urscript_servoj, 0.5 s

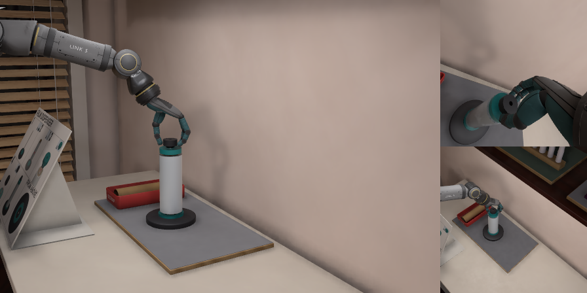R joints -26 47 -41 70 17 39 22, 654 -21 983, -2 1 -100, 88 -48 -2, 37, tips 13 14 104, 19 65 105, 3 63 104. Torso joints 553. Base. Camera 148 -1105 1241, 50 84 -22, 86 -51 1
servoj([-0.4623, 0.8234, -0.7240, 1.2217, 0.2997, 0.6869, 0.3900])
rq_move(136)
set_thumb([0.013, 0.014, 0.104])
set_index([0.019, 0.065, 0.105])
set_middle([0.003, 0.063, 0.104])
set_torso([0.553])
set_base([0.000, 0.000, 0.0000])

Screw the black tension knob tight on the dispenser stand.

servoj([0.1965, 0.8864, 0.0213, 0.9222, 0.5793, 0.9864, -1.1371])
rq_move(116)
set_thumb([0.013, 0.011, 0.104])
set_index([0.018, 0.068, 0.105])
set_middle([0.004, 0.068, 0.105])
set_torso([0.554])
set_base([0.000, 0.000, 0.0002])
